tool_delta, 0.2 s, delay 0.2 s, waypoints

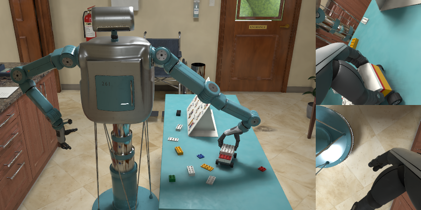R -522 941 1643, 44 55 71, -35 83 -43, 96, tips 15 -12 123, 21 106 124, 4 106 125. L 395 921 1506, -8 99 -14, 93 2 -38, 57, tips 14 -12 124, 21 -83 125, 4 -84 125. Base. Camera 1707, 0 40 92, 100 0 0

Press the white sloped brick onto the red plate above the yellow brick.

R500500500500500500500t500500500i500500500m500500500 L499501504499499500484t502462490i500527495m500514497 B499500500
